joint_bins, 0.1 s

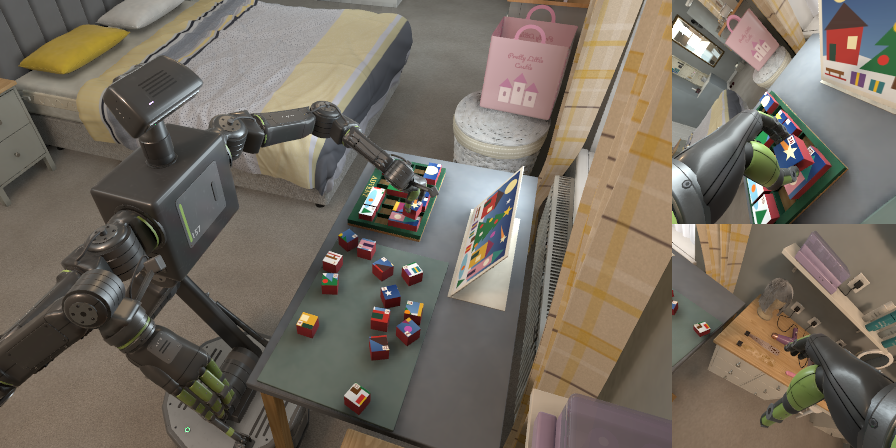R joints 99 94 -59 120 -87 91 -154, 352 -409 1177, 0 -1 -100, 100 0 0, 96, tips 15 -12 123, 21 106 124, 4 106 125, -13 107 122, -28 104 102. L joints 66 60 -79 86 41 -94 104, 492 486 874, -8 7 -99, -23 -97 -5, 41, tips 15 -18 124, 23 -74 126, 6 -73 125, -10 -43 56, -22 -42 51. Torso joints 435. Base. Camera 739 -706 1909, -29 67 -68, 93 36 -4

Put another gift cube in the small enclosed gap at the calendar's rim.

128 128 128 128 128 128 128 255 128 128 128 128 128 128 128 128 128 128 128 128 128 128 128 128 124 129 117 129 126 131 69 128 128 128 128 128 128 128 128 128 128 128 128 128 128 128 128 128 128 128
